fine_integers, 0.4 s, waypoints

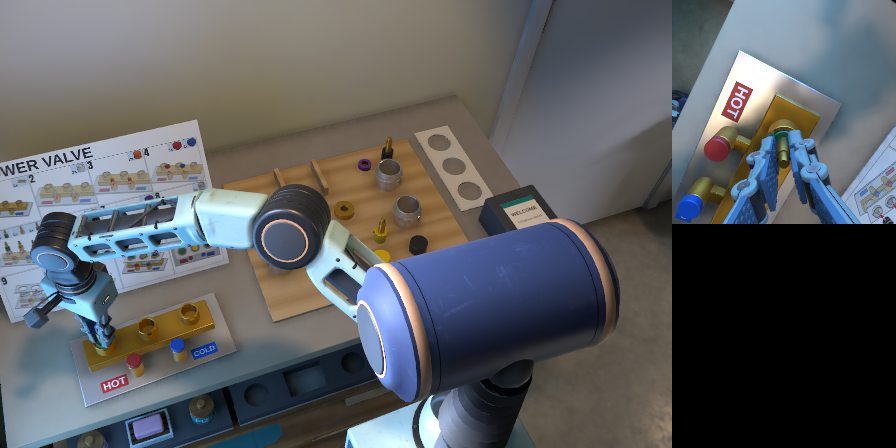R 431 492 77, 1 0 -100, 72 70 1, 12. Base. Camera -262 390 1193, 55 -27 -79, -39 -92 5
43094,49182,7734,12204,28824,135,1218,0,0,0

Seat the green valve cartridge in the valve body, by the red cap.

43163,49112,5082,12214,28831,40,0,-9,-13,0
